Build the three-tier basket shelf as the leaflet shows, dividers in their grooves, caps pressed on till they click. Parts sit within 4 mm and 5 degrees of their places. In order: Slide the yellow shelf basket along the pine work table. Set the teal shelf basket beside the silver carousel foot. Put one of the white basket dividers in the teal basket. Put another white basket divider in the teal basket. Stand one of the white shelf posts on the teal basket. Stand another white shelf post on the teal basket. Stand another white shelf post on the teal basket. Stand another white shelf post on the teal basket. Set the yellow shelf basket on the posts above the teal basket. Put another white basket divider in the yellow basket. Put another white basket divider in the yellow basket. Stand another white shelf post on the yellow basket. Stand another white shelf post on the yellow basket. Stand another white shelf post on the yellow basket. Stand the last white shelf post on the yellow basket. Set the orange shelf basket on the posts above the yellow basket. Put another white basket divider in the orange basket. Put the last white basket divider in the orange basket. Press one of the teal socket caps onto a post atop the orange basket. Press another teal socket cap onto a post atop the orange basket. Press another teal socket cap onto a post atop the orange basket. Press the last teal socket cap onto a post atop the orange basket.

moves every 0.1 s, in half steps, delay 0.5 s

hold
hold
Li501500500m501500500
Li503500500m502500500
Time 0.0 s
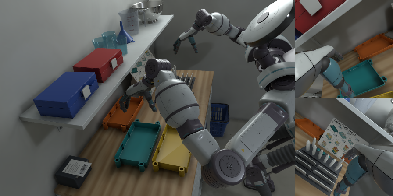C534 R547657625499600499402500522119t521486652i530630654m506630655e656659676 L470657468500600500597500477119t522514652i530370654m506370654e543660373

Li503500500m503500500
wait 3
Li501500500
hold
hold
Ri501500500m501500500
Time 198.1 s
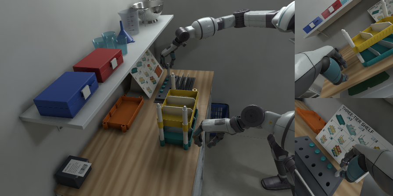C534 R515687637500600500400500497011t522541653i534571654m509575654e652623663 L540681426473596508592528473020t521462653i533422654m509421655e660625332

hold
R501490498
R502480494
R505474479500498500500
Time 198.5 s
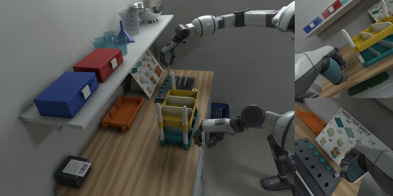C534 R515683637500600500400500497011t521542653i534571654m508574654e653622663 L540681426473596508592528473020t521462653i533422654m509421655e660625332

R513476456500496500500
R520476429500494500500e503486503
R527474410500492500500
R529468396500490500500t502520493i498491497m500489495
R533466391500490500500t502522492i498490496m500488494
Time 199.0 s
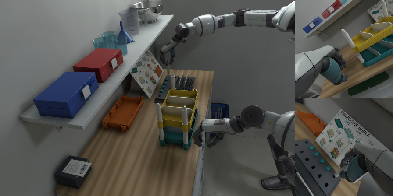C534 R515680636500600500400500496011t521542653i534571654m508574654e653621664 L540681426473596508592528473020t521462653i533422654m509421655e660625332

R533464391500490500500t502523492i498489496
R533466391498490499500
R531466390498490499500m499487494
R531466390498490499500
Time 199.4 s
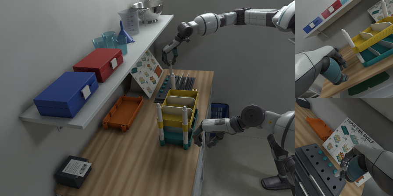C534 R520675619500600500400500491011t521542653i534571654m509574654e653619664 L540681426473596508592528473020t521462653i533422654m509421655e660625332

R531464390501490498500e463508485
R531466390501490498500
R531464390500490500500
R534466389498488499500
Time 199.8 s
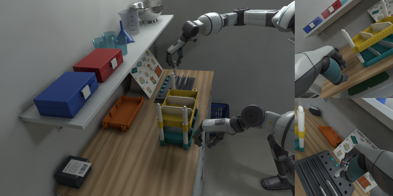C534 R526668597499600500401499484010t521542653i534571654m509574654e650621663 L540681426473596508592528473020t521462653i533422654m509421655e660625332

R533466391498490499500
R531464392500490500500
R531466390501490498500e430514457
R531464390501490498500e427510454
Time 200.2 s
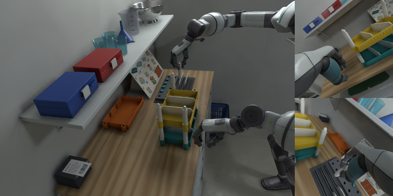C534 R532661575499600501403499478010t521542653i534571654m509574654e642623659 L540681426473596508592528473020t521462653i533422654m509421655e660625332

R531464392498490499500e427510448
R529466396498490499500e428512446
R527470410500492500500
R521480427500494500500
